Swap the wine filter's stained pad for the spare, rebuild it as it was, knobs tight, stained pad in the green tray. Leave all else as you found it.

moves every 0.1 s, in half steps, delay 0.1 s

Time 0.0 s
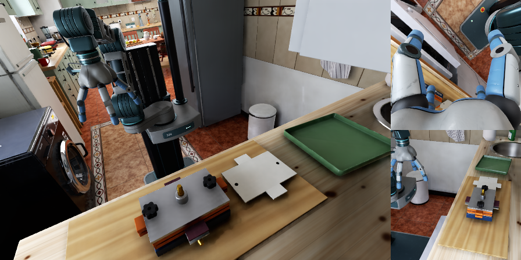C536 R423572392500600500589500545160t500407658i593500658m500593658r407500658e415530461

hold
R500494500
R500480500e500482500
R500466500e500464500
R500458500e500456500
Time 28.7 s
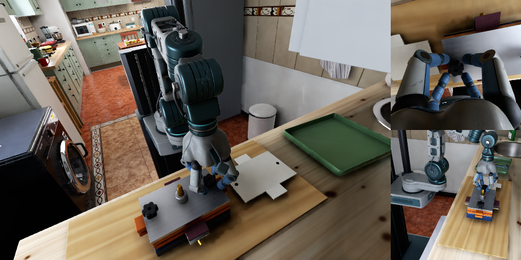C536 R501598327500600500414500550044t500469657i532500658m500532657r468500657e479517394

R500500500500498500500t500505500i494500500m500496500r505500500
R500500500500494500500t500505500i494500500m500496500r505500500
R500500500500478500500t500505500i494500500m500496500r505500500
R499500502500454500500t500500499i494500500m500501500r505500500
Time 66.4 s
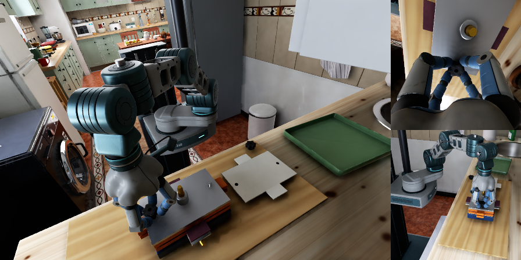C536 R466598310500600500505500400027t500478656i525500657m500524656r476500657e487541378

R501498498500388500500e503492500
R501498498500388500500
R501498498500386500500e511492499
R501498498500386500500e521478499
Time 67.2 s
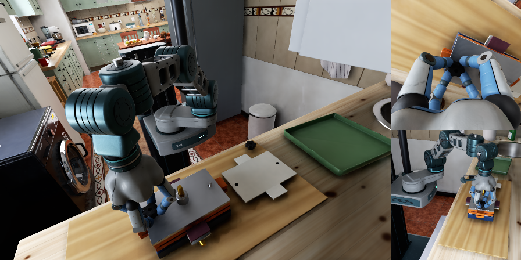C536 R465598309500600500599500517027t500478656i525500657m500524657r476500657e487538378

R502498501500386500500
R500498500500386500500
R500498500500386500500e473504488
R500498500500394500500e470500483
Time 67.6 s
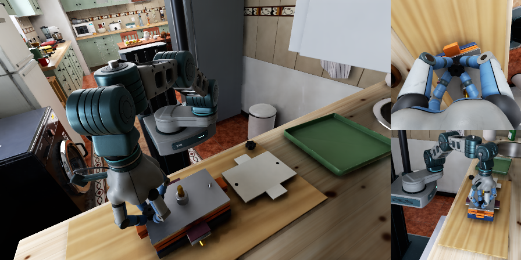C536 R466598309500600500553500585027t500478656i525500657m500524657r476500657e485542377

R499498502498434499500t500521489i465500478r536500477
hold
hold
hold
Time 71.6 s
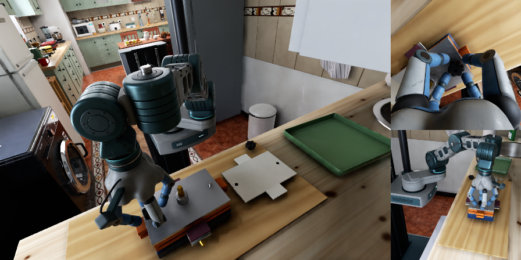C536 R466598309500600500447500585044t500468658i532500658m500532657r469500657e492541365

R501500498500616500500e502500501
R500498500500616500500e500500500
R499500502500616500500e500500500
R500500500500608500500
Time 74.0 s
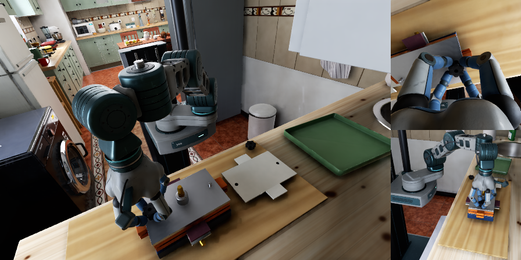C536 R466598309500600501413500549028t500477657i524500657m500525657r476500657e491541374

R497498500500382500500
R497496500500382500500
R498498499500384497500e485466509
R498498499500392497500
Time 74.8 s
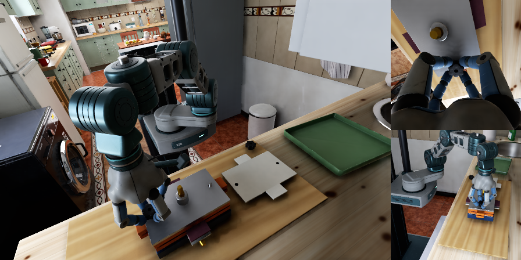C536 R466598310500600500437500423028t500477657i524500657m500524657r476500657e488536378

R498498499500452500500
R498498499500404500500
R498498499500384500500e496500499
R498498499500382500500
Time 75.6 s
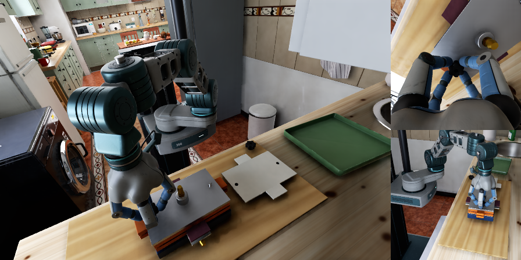C536 R466598310500600500550500413028t500477657i524500657m500524657r476500657e488535378

R501498498500382500500
R501498498500382500500e503496500
R501498498499382502500
R501498498499382502500
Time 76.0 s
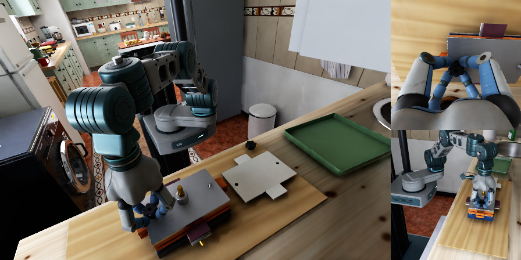C536 R465598309501600500599499483028t500477657i524500657m500524657r476500657e487536378

R500498500500382500500
R500498500500388500500
R500498500500414500500m500465477
R502498501499440502500
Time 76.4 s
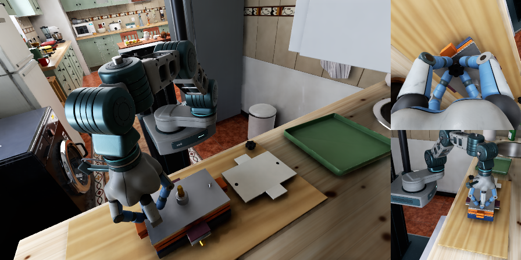C536 R466598309501600500577499564028t500477657i524500657m500525657r476500657e487536378

R502498501499454502500
R502498501500458500500
R500496500500458500500
R500496500500438500500
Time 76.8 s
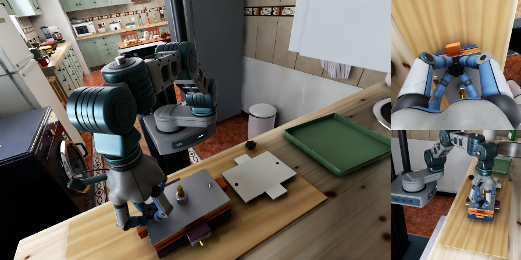C536 R466598309500600500547500588028t500477657i524500657m500524657r476500657e488536378

R500492500499408502500
R499492502499418502500
R499498502500460497500
hold
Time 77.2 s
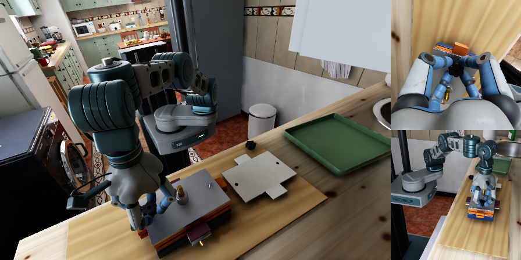C536 R466596309499600500495500600028t500477657i524500657m500525657r476500657e483542377

hold
R499500502500502500500
R497490500500506500500
R496480505500516500500
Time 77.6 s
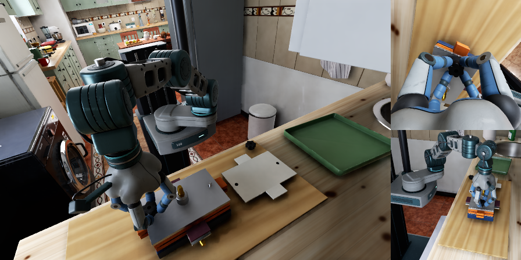C536 R466597309500600500490500600028t500477657i524500657m500525657r476500657e482540376

R488476524500548500500e496474517
R475480549500580500500e492480538
R463488570500600500500
R458494582501606498500
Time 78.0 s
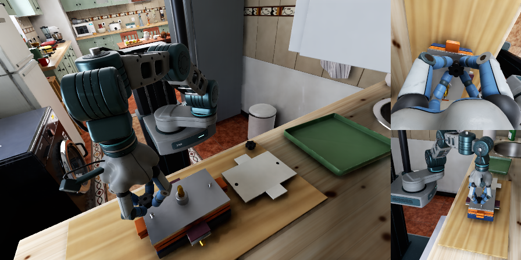C536 R463592314500600500524501597028t500477657i524500657m500525657r476500657e482536381

R456500585501608498500
R455504580502608501500
R466518563502598501500
R479530542502588501500
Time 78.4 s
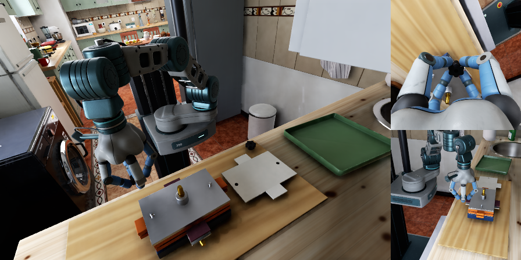C536 R453592331500600499586500551028t500477657i524500657m500525657r476500657e481535397

R485546524503586500500e504514524
R491566511502594501500e521484506
R497576503502586501500e515478491
R500574500502554501500e513482487
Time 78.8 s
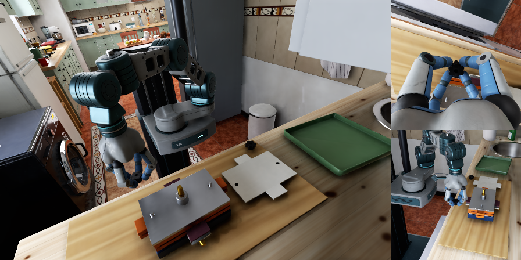C536 R450602338501600500599499485028t500477657i524500657m500524657r476500657e481537403

R500558500500524503500e509490489
R503540500499508502500e505494491
R502524501e501496496
hold
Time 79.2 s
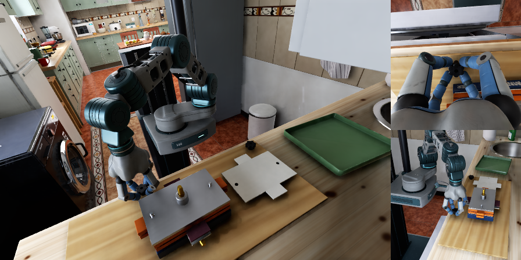C536 R450615338500600500592500460028t500477657i524500657m500524657r476500657e482534400

hold
hold
hold
Rt500514494i478500489m499477488r522500489
R500498500500502500500t500502499i496500498m500496498r504500498
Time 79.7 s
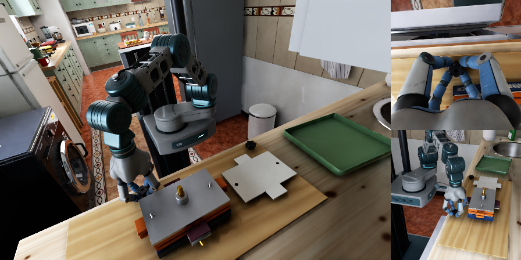C536 R450616338500600500592500460028t500477657i524500657m500524657r476500657e482534400

R500496500t500498500i502500500m500502500r498500500e504490495
R500494500t500496500i504500500m500504500r496500500e505486491
R500484497t500494500i505500500m500505500r495500500e505488497
R500472500t500494500i506500500m500506500r494500500e506486499
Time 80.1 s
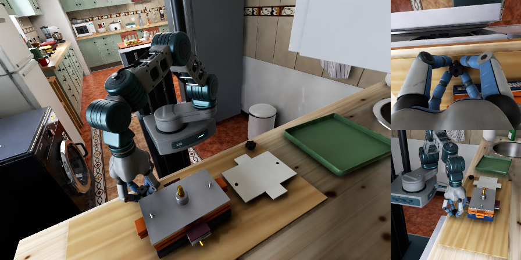C536 R450616338500600500591500459034t500474657i526500657m500527657r474500657e483532400

R499448502500504500500i504500500m500503500r496500500e510476500
R501426498500512500500e512476502
R505400497500526500500e512480505
R515386491501538498500
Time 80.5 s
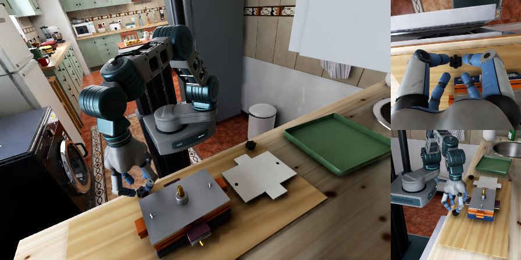C536 R450605338500600500590500456044t500469657i531500657m500532657r468500657e485528400

R546406473501546498500
R577438450501550498500
R600470437501548498500
R604490436500542500500
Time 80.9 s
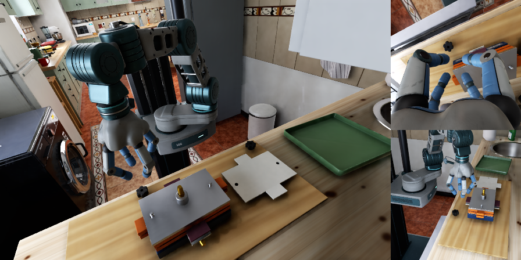C536 R459586332500600500571500430044t500468657i532500657m500532657r468500657e489525398

R594502442500534500500e531518459
R579502454500528500500e528518466
R554500469500520500500e519514477
R532496480500512500500e509508486
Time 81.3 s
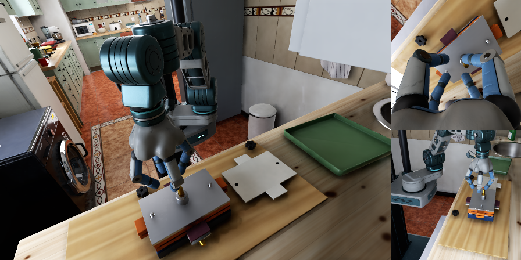C536 R479585321500600500550500413044t500468657i532500657m500532657r468500657e496527390

R514498489e502508491
Re503506497
hold
hold
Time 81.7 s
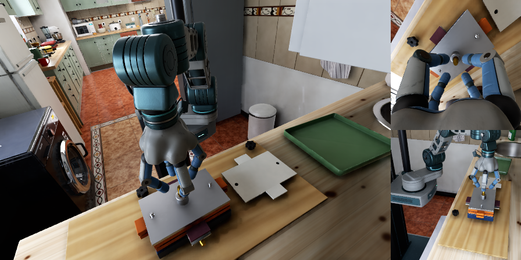C536 R484585318500600500545500411044t500468657i532500657m500532657r468500657e497528388

Ri501500501r499500501
R500500500500500500500t500491503i514500504m500509503r486500504
Rt500472506i541500505m500529506r458500505
Rt500451503i570500494m500549503r427500492
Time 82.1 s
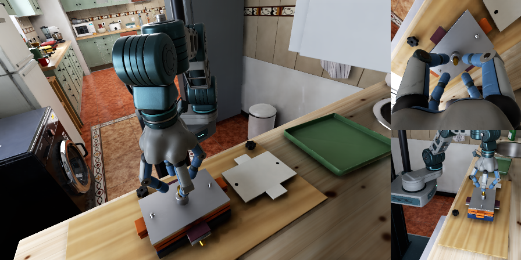C536 R484585318500600500545500411047t500467658i534500658m500533658r466500658e497528388

Rt500451498i576500480m500549498r424500479
Rt500466494i556500476m500538494r446500477
Rt500483495
Rt500494498r488500491
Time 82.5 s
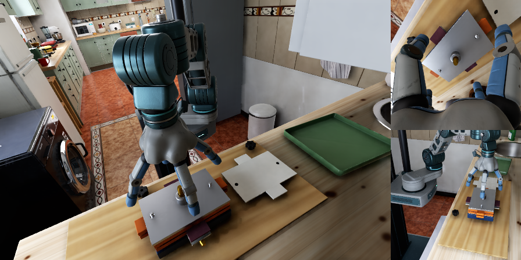C536 R484585318500600500545500411152t500413659i612500648m500584660r388500647e497528388

Ri505500496
Rt500506500m500494500
R500510500t500512500m500488500
R500522500t500509501m500492501
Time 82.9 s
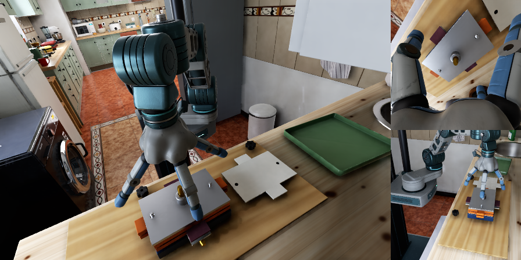C536 R484585318500600500545500411160t500408658i623500639m500592657r376500638e497528388

R500538500t500507502i499500501m500489503r501500501
R499552502t500503500i501500499m500497500r501500500
R499558502t500507501i499500500m500489502r501500501
R500558500500502500500t500517502i497500503m500474502r504500504
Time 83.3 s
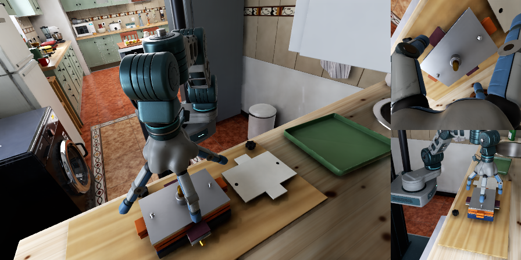C536 R483592318500600500545500411142t500419659i623500639m500580659r377500639e497531389

R500550500t500499499i501500499m500502498r499500499
R499542502t500503499i499500501m500496499r501500501
R497530503t500490497i502500498m500515496r498500498
R500518500m500509498
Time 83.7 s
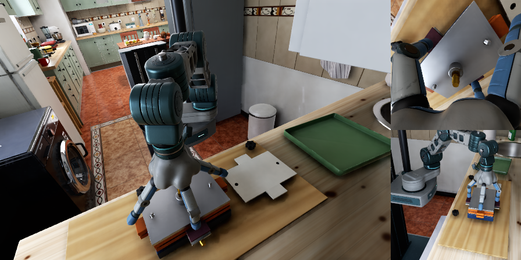C536 R483603318500600500544500410129t500425659i623500639m500573659r378500640e496533389

Rt500494499m500508498
Rr499500499
Rm500501500
hold
Rt500506500m500493500
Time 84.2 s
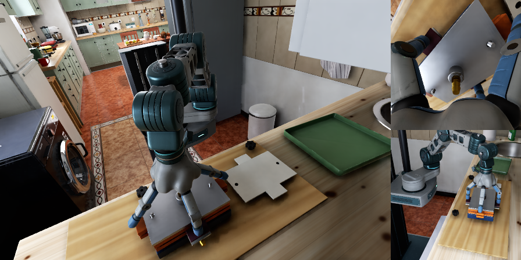C536 R483605319500600500544500410142t500419657i624500638m500581657r376500639e496533389

Rt500512500m500488500
R500500500500498500500t500512500m500488500
Rt500503501m500496501
Rt500511500i496500503m500482500r502500502
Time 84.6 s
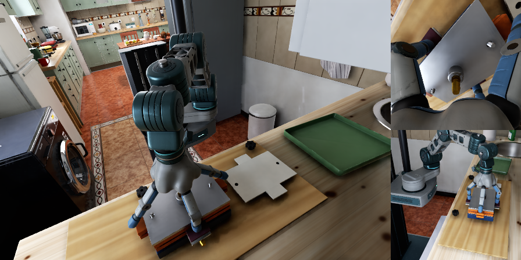C536 R483605318500600500545500411122t500430657i624500638m500571657r376500638e496533389

Rt500521499i493500506m500467498r505500504
Rt500529497m500455493r507500506
Ri493500505r507500506
R500498500t500528497i493500505m500456493r507500505
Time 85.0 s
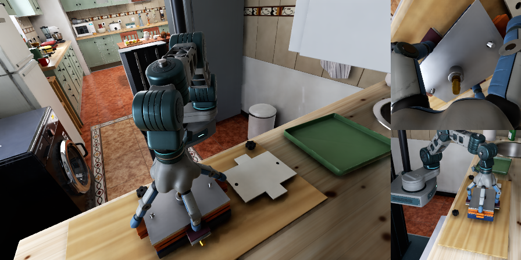C536 R483605319500600500545500411117t500433657i618500643m500569658r381500643e496533389

R500488500t500525497i493500505m500459494r507500505
R500478500t500524498i493500505m500461495r507500505
R500464500t500522498i493500505m500463495r507500505
R500456500t500521499i493500505m500464496r507500505
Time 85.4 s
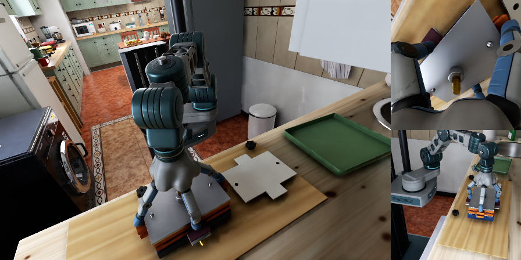C536 R483603319500600500545500411117t500433657i612500647m500569658r387500647e496533389

R500454500t500520499i493500505m500466497r507500505
R500464500r506500504
R498478499i493500505m500467497r504500503
Rm500466497r503500502
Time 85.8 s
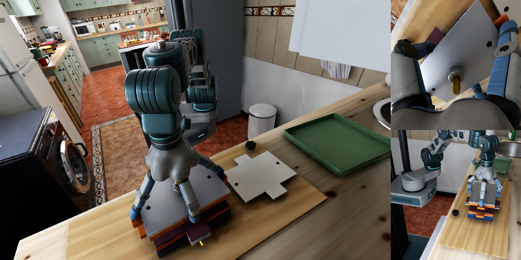C536 R483596318500600500545500411118t500433657i611500648m500569658r388500648e496531389

Ri494500504
Ri497500502
R499494502t500521499i498500501m500465496
R492488501
R477480499i496500503
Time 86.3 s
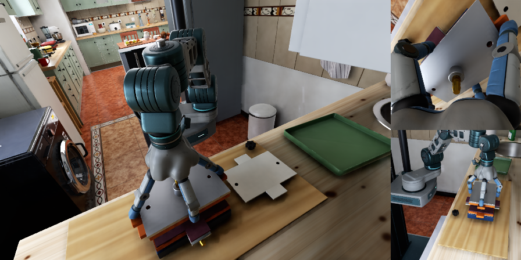C536 R483596318500600500545500411118t500433657i612500648m500570658r388500648e496531389

R450480495i493500504
R421484492
R395490489i496500503
R381494491i493500505
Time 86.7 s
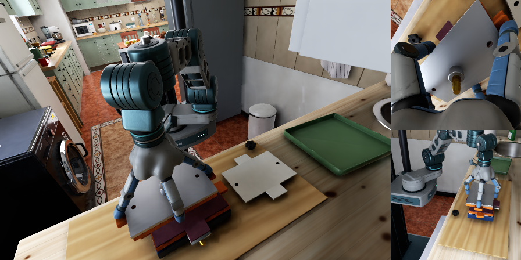C536 R473593317500600500545500411118t500433657i611500648m500570658r388500648e492531387

R377496490
R375494488i497500502
R375496488
R375500488
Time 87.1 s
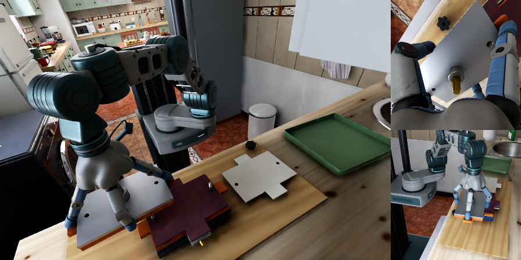C536 R447593314500600501545501411118t500433657i611500649m500569658r388500648e480532378

R384520490
R401544491e440516469
R441568496
R478580498
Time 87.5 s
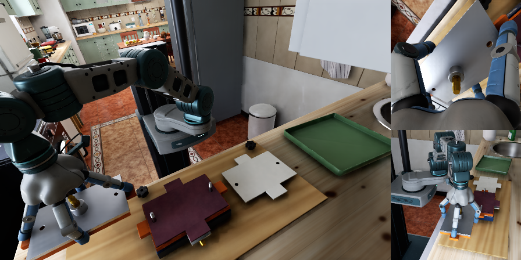C536 R423598311500600501545501411118t500433657i611500649m500569658r388500648e466536369

R502574501
R504558501
R502540501
R503524503
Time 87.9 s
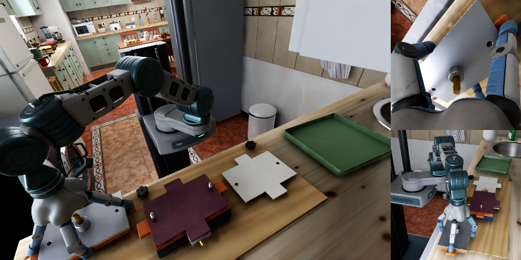C536 R420614311500600501545500411118t500433657i611500649m500570658r388500648e463540368

R502508501
hold
hold
R502500501t500511500i499500501m500482500r501500501
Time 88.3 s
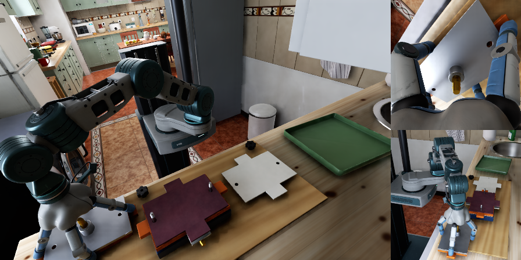C536 R420618311500600500545500411118t500433657i611500649m500569658r388500648e463541368

R502500501500498500500t500501500i499500500m500501500r501500500
R502498501t500498500m500502500
R500494500t500496500m500504500
R501484498t500488500i502500498m500509500r498500498
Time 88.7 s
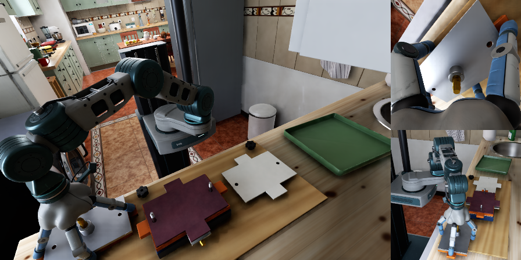C536 R420617311500600500545500411122t500431657i611500649m500572658r388500648e463541368

R500468500t500486500i507500494m500512500r493500494
R500444500500496500500t500491500i506500495m500507500r494500495
R504420501500484500500t500498500i506500495m500502500r494500495e505486504
R524402502500454500500i507500494r494500494e517476511
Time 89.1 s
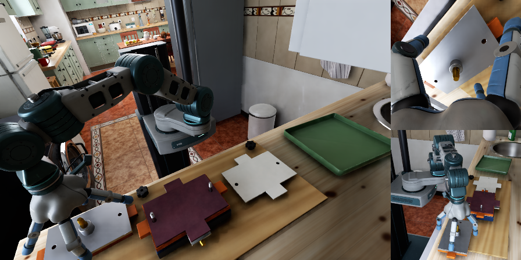C536 R420608311500600500548500412145t500418658i617500645m500582658r382500644e464539368

R552402506500426500500i507500494r494500495
R590432509500414500500
R623470510500414500500
R639492513502418501500e580462545
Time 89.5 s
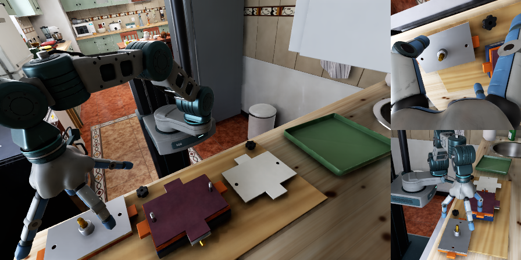C536 R434592313500600499586500449143t500419658i623500639m500581658r376500638e471532373

R639498513503422500500e577468542
R636500513503424500500
R636500513500426500500
R622502512500434500500
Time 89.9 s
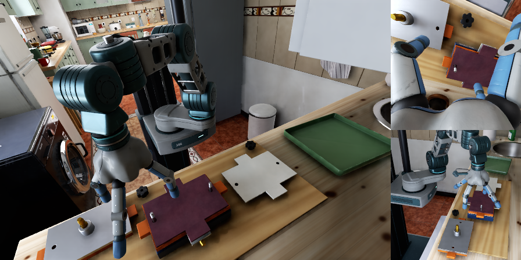C536 R464591316500600500600500505143t500419658i624500638m500581658r376500638e487527383

R598504510501444498500
R563508505501458498500
R537510502500472500500
R516508500500488500500
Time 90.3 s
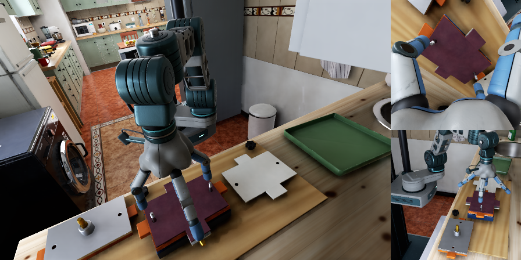C536 R482592318500600500591500542143t500419658i624500638m500581658r376500638e496525389

hold
R497500500
hold
R500500500
